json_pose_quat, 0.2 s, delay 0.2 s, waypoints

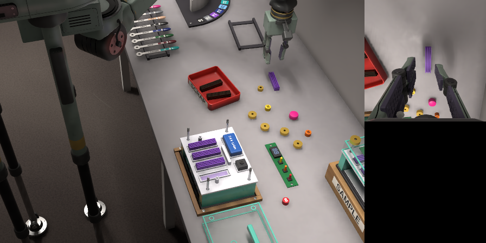R 737 -64 106, 0 0 -100, 99 -14 0, 34. Base. Camera 110 -1181 1135, 20 66 -73, 96 -28 0
{"arm": {"position": [0.737, -0.064, 0.106], "rotation": [0.002, -0.754, -0.657, 0.001], "gripper": 0.034}, "base": [0.000, 0.000, 0.000]}

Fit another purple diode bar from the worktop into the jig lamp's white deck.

{"arm": {"position": [0.739, -0.064, 0.060], "rotation": [-0.003, -0.754, -0.657, -0.001]}}
